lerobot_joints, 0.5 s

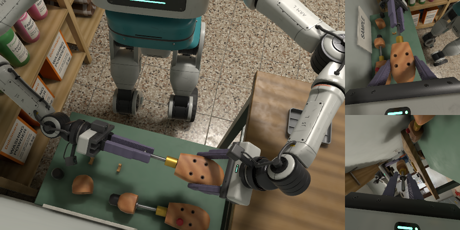R joints 66 42 -90 96 11 27 5, 501 45 147, 20 98 0, -61 12 -78, 30. L joints 98 44 -98 71 -49 81 -78, 529 182 145, -13 -57 -81, -98 20 1, 73. Torso joints 304. Base. Camera 689 103 907, -37 0 -93, -10 99 4
{"right_j1.pos": 65.8, "right_j2.pos": 42.4, "right_j3.pos": -90.3, "right_j4.pos": 95.7, "right_j5.pos": 10.9, "right_j6.pos": 26.5, "right_j7.pos": 4.8, "right_grip.pos": 23, "left_j1.pos": 97.6, "left_j2.pos": 44.5, "left_j3.pos": -98.0, "left_j4.pos": 71.3, "left_j5.pos": -49.1, "left_j6.pos": 81.2, "left_j7.pos": -78.3, "left_grip.pos": 57, "t1.pos": 304.3, "forward.pos": 0.0, "left.pos": 0.0, "turn_left.pos": 0.0}

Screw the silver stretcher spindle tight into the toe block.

{"right_j1.pos": 55.6, "right_j2.pos": 41.7, "right_j3.pos": -76.2, "right_j4.pos": 96.0, "right_j5.pos": -12.4, "right_j6.pos": 26.2, "right_j7.pos": -39.9, "right_grip.pos": 23, "left_j1.pos": 97.6, "left_j2.pos": 44.6, "left_j3.pos": -97.9, "left_j4.pos": 71.3, "left_j5.pos": -48.9, "left_j6.pos": 81.3, "left_j7.pos": -78.3, "left_grip.pos": 49, "t1.pos": 304.1, "forward.pos": 0.1, "left.pos": 0.1, "turn_left.pos": 0.0}
